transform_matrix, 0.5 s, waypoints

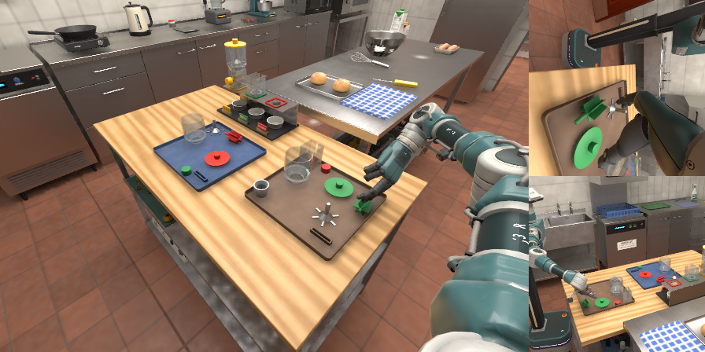R 436 -568 92, 54 31 -79, -62 77 -12, 96, tips 15 -12 123, 24 106 124, 6 106 126, -10 40 66, -21 39 60. Base. Head -30 41. Camera 126 -49 578, 65 -38 -66, -50 -86 0
matrix: -0.569 -0.624 0.536 0.436 -0.554 0.772 0.311 -0.568 -0.607 -0.120 -0.785 0.092; gripper: 0.096; thumb: 0.015 -0.012 0.123; index: 0.024 0.106 0.124; middle: 0.006 0.106 0.126; ring: -0.010 0.040 0.066; little: -0.021 0.039 0.060
base: 0.000 0.000 0.000
head: -0.527 0.712

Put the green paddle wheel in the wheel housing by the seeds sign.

matrix: -0.743 -0.376 0.553 0.428 -0.298 0.926 0.230 -0.587 -0.599 0.006 -0.801 0.072
